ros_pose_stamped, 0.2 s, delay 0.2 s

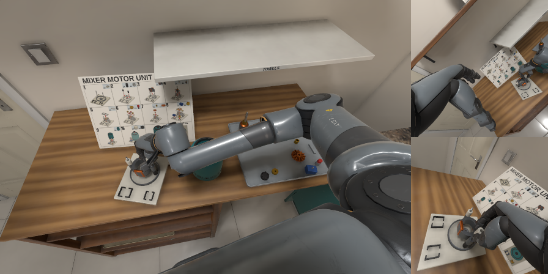R 485 54 1028, -2 15 -99, 87 49 5, 8, tips 17 34 123, 24 57 125, 6 59 124, -13 42 56. L 390 328 1487, 0 1 -100, -94 34 0, 96, tips 17 13 122, 29 -106 123, 6 -107 125, -18 -107 121. Base. Head -20 54. Camera 119 -25 1590, 56 -20 -80, -34 -94 0
right_pose: {position: {x: 0.4847, y: 0.0542, z: 1.0282}, orientation: {x: -0.503, y: -0.861, z: -0.058, w: 0.048}}
right_gripper: {position: 0.0078}
right_thumb: {thumb_x: 0.0170, thumb_y: 0.0339, thumb_z: 0.1230}
right_index: {index_x: 0.0244, index_y: 0.0574, index_z: 0.1246}
right_middle: {middle_x: 0.0056, middle_y: 0.0590, middle_z: 0.1244}
right_ring: {ring_x: -0.0135, ring_y: 0.0420, ring_z: 0.0565}
left_pose: {position: {x: 0.3897, y: 0.3284, z: 1.4866}, orientation: {x: -0.572, y: 0.820, z: 0.003, w: 0.003}}
left_gripper: {position: 0.0960}
left_thumb: {thumb_x: 0.0169, thumb_y: 0.0127, thumb_z: 0.1219}
left_index: {index_x: 0.0291, index_y: -0.1060, index_z: 0.1235}
left_middle: {middle_x: 0.0056, middle_y: -0.1069, middle_z: 0.1246}
left_ring: {ring_x: -0.0180, ring_y: -0.1070, ring_z: 0.1210}
base: {forward: 0.0000, left: 0.0000, turn_left: 0.000}
head: {pan: -0.343, tilt: 0.935}

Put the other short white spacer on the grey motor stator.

right_pose: {position: {x: 0.4847, y: 0.0535, z: 0.9994}, orientation: {x: -0.503, y: -0.861, z: -0.058, w: 0.048}}
right_gripper: {position: 0.0000}
right_thumb: {thumb_x: 0.0192, thumb_y: 0.0529, thumb_z: 0.1161}
right_index: {index_x: 0.0234, index_y: 0.0474, index_z: 0.1210}
right_middle: {middle_x: 0.0056, middle_y: 0.0492, middle_z: 0.1196}
right_ring: {ring_x: -0.0134, ring_y: 0.0421, ring_z: 0.0564}
left_pose: {position: {x: 0.3898, y: 0.3283, z: 1.4865}, orientation: {x: -0.572, y: 0.820, z: 0.003, w: 0.003}}
base: {forward: 0.0002, left: 0.0000, turn_left: 0.000}
